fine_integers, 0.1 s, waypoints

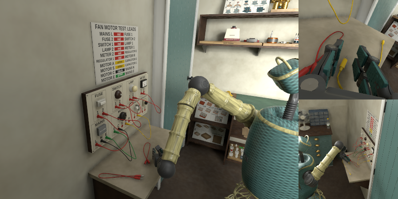R 704 32 832, 28 -91 -32, -96 -29 -2, 32. Base. Camera 617 921 1500, 15 -93 -34, -99 -17 2
70382,3222,83176,16840,-12699,12328,3181,0,0,0

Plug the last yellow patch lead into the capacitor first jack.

70382,3222,82176,16973,-12564,12445,3181,10,-1,-3
